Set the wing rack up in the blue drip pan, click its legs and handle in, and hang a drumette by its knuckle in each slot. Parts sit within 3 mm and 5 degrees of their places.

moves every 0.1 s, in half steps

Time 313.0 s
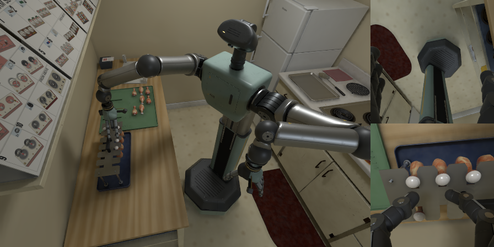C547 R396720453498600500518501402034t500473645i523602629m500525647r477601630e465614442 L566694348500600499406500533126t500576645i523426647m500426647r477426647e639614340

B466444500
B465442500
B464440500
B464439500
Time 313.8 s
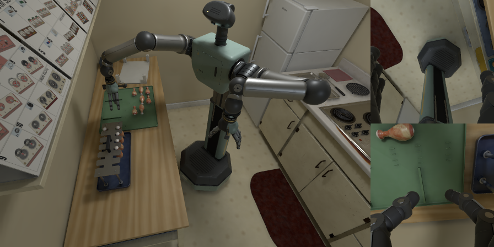C547 R384720512498600500518500402034t500473645i523602629m500525647r477601630e453614500 L554694407500600499406501533126t500576645i523426647m500426647r477426647e627614398

B469449500
B473454500
B476459500
B478464500
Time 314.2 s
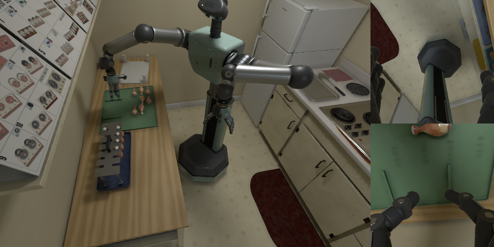C547 R379720534498600500518500402034t500473645i523602629m500525647r477601630e448614524 L550694429500600499405501533126t500576645i523426647m500426647r477426647e622614422

B482470500
B486476500
B490483500
B494491500
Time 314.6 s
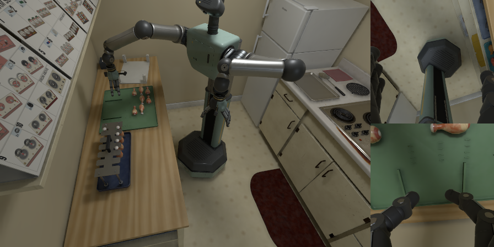C547 R377720545498600500518500402034t500473645i523602629m500525647r477601630e446614536 L547693440500600499406501533126t500576645i523426647m500426647r477426647e620614434

hold
hold
hold
hold
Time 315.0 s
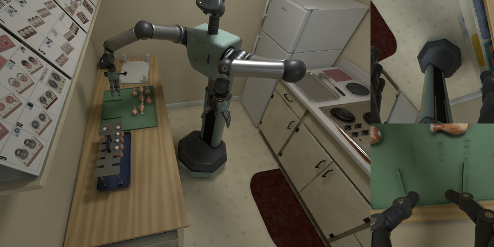C547 R377720544498600500518501402034t500473645i523602629m500525647r477601630e446614537 L548694439500600499405500533126t500576645i523426647m500426647r477426647e620614435

hold
hold
hold
hold
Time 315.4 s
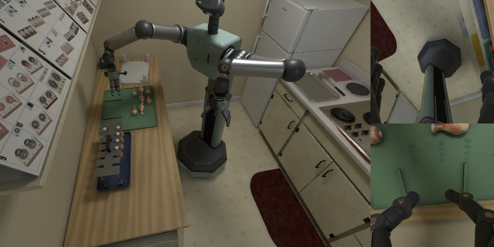C547 R377720545498600500518500402034t500473645i523602629m500525647r477601630e446614537 L548694440500600499406501533126t500576645i523426647m500426647r477426647e620614435

hold
hold
R503500506500490500500
R505504512500478500500
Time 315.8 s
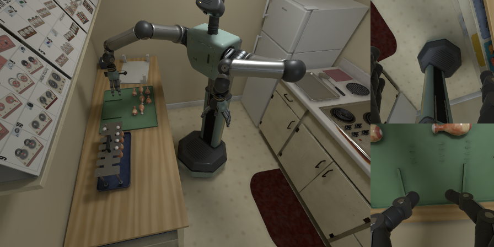C547 R378721545498600500523501403034t500473645i523602629m500525647r477601630e446615537 L548694440500600499405501533126t500576645i523426647m500426647r477426647e620614435

R506510517498460499500
R506512522498444499500
R507514525497438501500
R508514526497436501500
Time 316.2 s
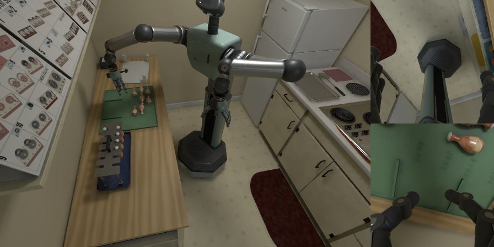C547 R379724549498600499560500420034t500473645i523602629m500525647r477601630e445618535 L548694440500600499405501533126t500576645i523426647m500426647r477426647e620614435

R508516526498434499500
R508516526498432499500
R508516526498434499500
R508514526498434499500
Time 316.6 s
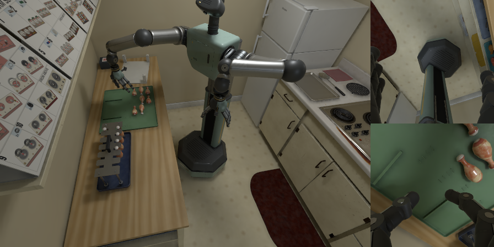C547 R381727554500600499591499459034t500473645i523602629m500525647r477601630e444624534 L548694440500600499405501533126t500576645i523426647m500426647r477426647e620614435

R508514526500434500500
R508516526500434500500
R508514526498434499500
R508514526498434499500e492522502
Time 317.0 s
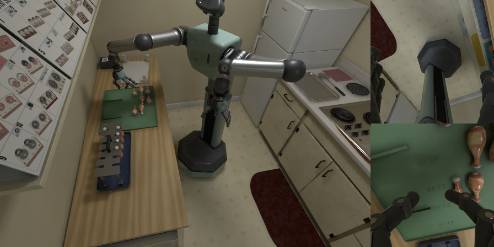C547 R382731559502600499600499508034t500473645i523602629m500525647r477601630e443631533 L548694440500600499405500533126t500576645i523426647m500426647r477426647e620614435

R508516526498434499500e492506507
R508516526500434500500e492508507
R508514526500434500500
R509514524500432500500e498516499
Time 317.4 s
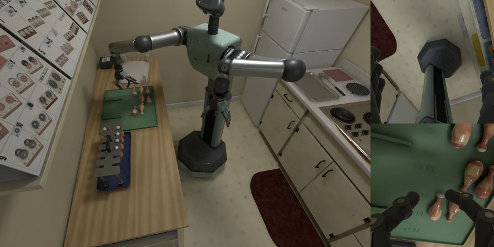C547 R384734564502600501583498555034t500473645i523602629m500525647r477601630e442633533 L548694440500600499405501533126t500576645i523426647m500426647r477426647e620614435

R509516524498432499500e496506502
R509514524498434499500
R508514526500436500500
R508516526499434502500
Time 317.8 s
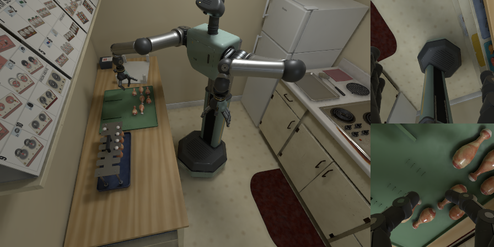C547 R385738569502600502547497588034t500473645i523602629m500525647r477601630e442637533 L548694440500600499405501533126t500576645i523426647m500426647r477426647e620614435

R511516525498432499500e497508501
R511514525500434500500e494504506
R508514526500434500500e497518501
R508516526500434500500
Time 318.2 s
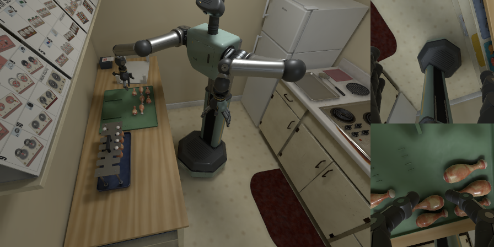C547 R387742574501600503498497600034t500473645i523602629m500525647r477601630e441640533 L548694440500600499405501533126t500576645i523426647m500426647r477426647e620614435

R508516526499434502500
R509514524497434501500e494510506
R509514524498432499500e492504507
R508514526500434500500e495516501
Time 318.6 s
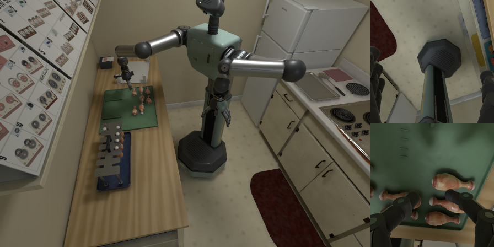C547 R389745579499600503450497587034t500473645i523602629m500525647r477601630e440643534 L548694440500600499405501533126t500576645i523426647m500426647r477426647e620614435

R510516527500434500500e499528502
R508516526499434502500e499532502
R508516526499432502500e498534503
R509514524499434502500e493524508
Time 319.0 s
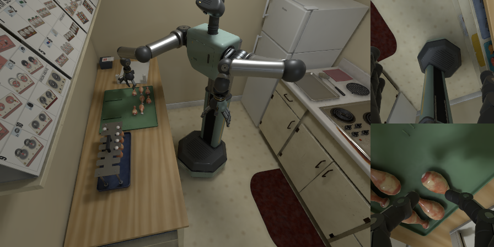C547 R391749584497600502414496551034t500473645i523602629m500525647r477601630e440650534 L548694440500600499405501533126t500576645i523426647m500426647r477426647e620614435

R508514526500434500500e489506512
R510514527500434500500e488506514
R509514524497436501500
R509514524497440501500
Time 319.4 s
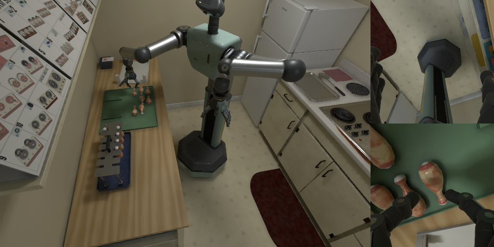C547 R392752589496600500400496506034t500473645i523602629m500525647r477601630e438653537 L548694440500600499405501533126t500576645i523426647m500426647r477426647e620614435

R506510517500454500500
R505506512500470500500
R501502505500484500500
hold
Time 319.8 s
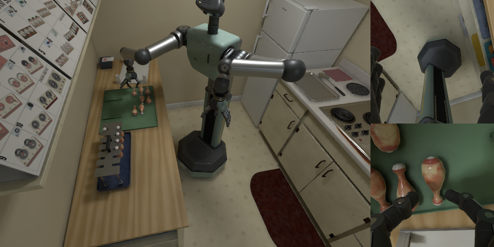C547 R393753591496600500401496485034t500473645i523602629m500525647r477601630e437656538 L548694440500600499405501533126t500576645i523426647m500426647r477426647e620614435

hold
R498510512499498502500t500502500m500498500
R492524526499496502500t500505500m500495500
R486544540499494502500t500505499i500499501m500491498r500500499
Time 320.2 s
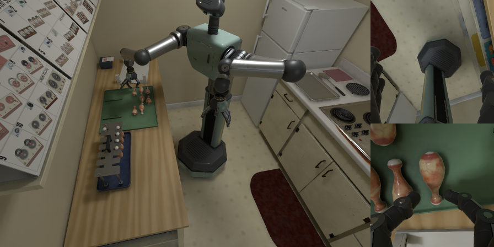C547 R392757594495600500402495483028t500476645i523602629m500522647r477601630e436658540 L548694440500600499405500533126t500576645i523426647m500426647r477426647e620614435

R482560547499490502500t500501500i500501500m500498500r500501499
R487564534t500501500m500498500e484538537
R497554514m500502501
R502534501t500501500m500501500r500504497
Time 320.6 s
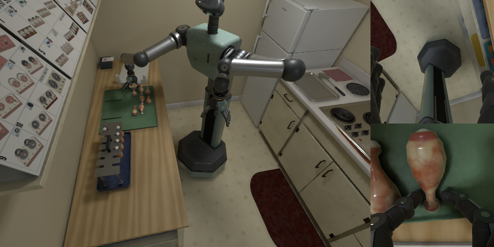C547 R389770599495600499402495479025t500477645i523602630m500520647r477600631e432666548 L547694440500600499405501533126t500576645i523426647m500426647r477426647e620614435

R503516499
R503506499r500502498
hold
Rt500500501
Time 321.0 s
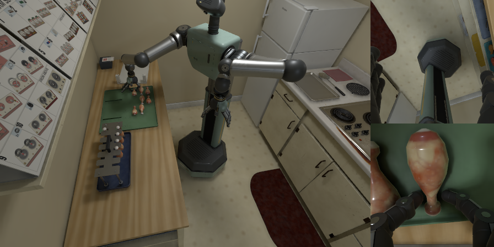C547 R390771599495600499402495479024t500479644i523602630m500520646r477603629e433668548 L548694440500600499406500533126t500576645i523426647m500426647r477426647e620614435

hold
hold
R500500500
R500496500t500500501
Rt500500501
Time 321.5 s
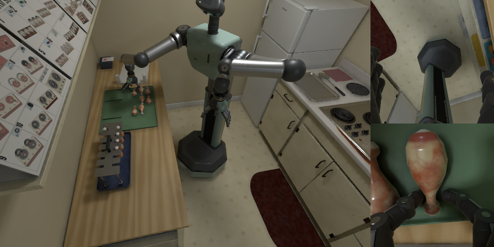C547 R389770599495600499402495479024t500478645i523602630m500520646r477603629e433668548 L548694440500600499405501533126t500576645i523426647m500426647r477426647e620614435

hold
hold
hold
R502498501t500505499i500501499m500497500
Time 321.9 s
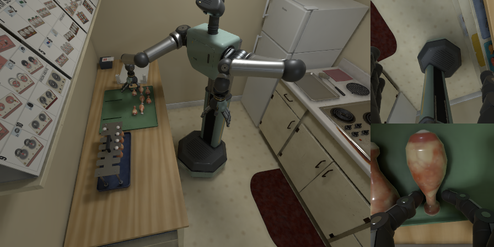C547 R389770599495600499402495479024t500478646i523602630m500520646r477603629e433667548 L548694440500600499405501533126t500576645i523426647m500426647r477426647e620614435

Rt500507499m500495500
hold
Rt500505500m500495500
Rt500505500m500495500
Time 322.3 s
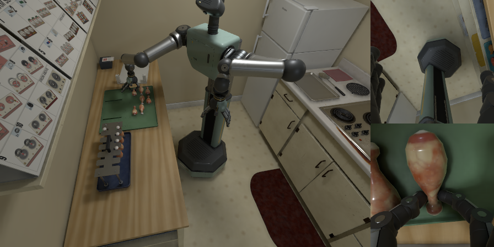C547 R389770599495600499402495480012t500485645i523601631m500515647r477603629e433667548 L548694440500600499405501533126t500576645i523426647m500426647r477426647e620614435

Rm500495500
Rt500502499i500501499m500496498r500499501
Rt500503498i500498502m500495497r500494505
R502496501t500505498i500496503m500493497
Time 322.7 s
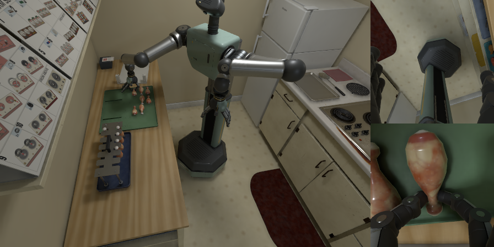C547 R389770599495600499402495480009t500486645i523600632m500513646r477600632e433667548 L548694440500600499405501533126t500576645i523426647m500426647r477426647e620614435

R503490499i500496503r500494505
R503482499i500497502r500494505
R502478501i500495503r500494504
R500474504i500494504r500496503
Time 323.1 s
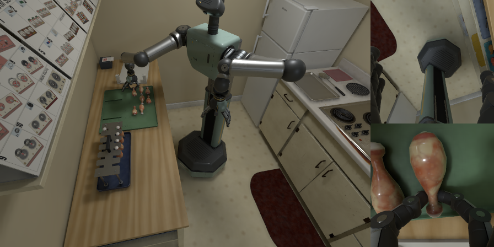C547 R390767599495600499402495479009t500487645i523594636m500513646r477592637e433666547 L548694440500600499405501533126t500576645i523426647m500426647r477426647e620614435

R499470509i500494504
R498468511r500497501
R499470509r500498501
R502470501t500503499m500495499
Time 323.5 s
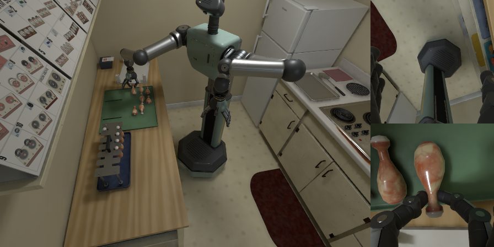C547 R389760601495600499402495480008t500487645i523589639m500513646r477590639e432663547 L548694440500600499405501533126t500576645i523426647m500426647r477426647e620614435

R504472493i500501500
R505476482504500500500
R509480468512500502500e536488449
R510486458519500504500i500501499m500494498e555494432
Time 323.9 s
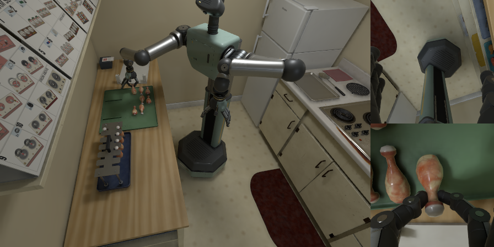C547 R390755595494600505402495479008t500487645i523591639m500513647r477590638e436660541 L548694440500600499405501533126t500576645i523426647m500426647r477426647e620614435

R511490456521500503500t500504499i500502499e561500434
R511496460521500503500i500501499r500499501
R510498467519500504500
R507500479512500502500
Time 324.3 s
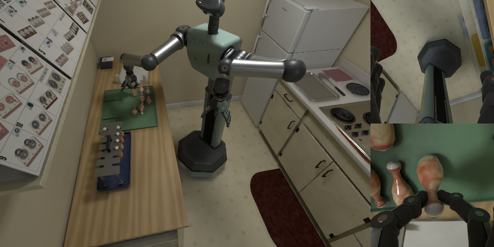C547 R392754587491598519402495479008t500487645i523592638m500512647r477590639e449660528 L548694440500600499405501533126t500576645i523426647m500426647r477426647e620614435

Ri500499501
R502500501502500501500i500498501
R501500503
Ri500500499
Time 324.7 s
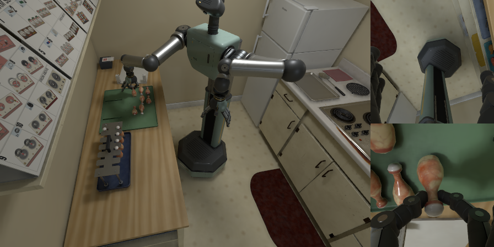C547 R392755586490597521402495479008t500487645i523589639m500512647r477589639e451661526 L548694440500600499406501533126t500576645i523426647m500426647r477426647e620614435

Ri500499500
hold
R500500504
hold
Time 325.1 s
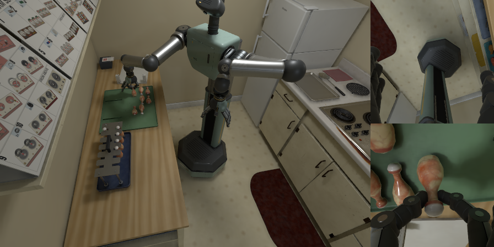C547 R392755586490597521402495479008t500487645i523589639m500512647r477589639e451661526 L548694440500600499405500533126t500576645i523426647m500426647r477426647e620614435

hold
hold
R502498497506500501500
R504498493511500504500
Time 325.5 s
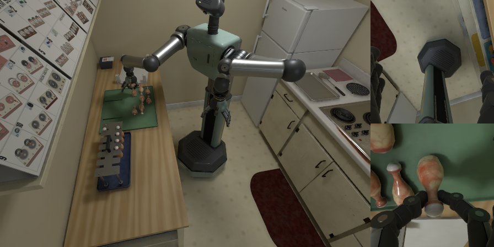C547 R392755586490597524402495479008t500487645i523589639m500512647r477589639e452661525 L548694440500600499405501533126t500576645i523426647m500426647r477426647e620614435

R508500486522498506500
R508500482528498507500e552494465
R506500485524500507500e526454475
R506500490518500505500e502432488
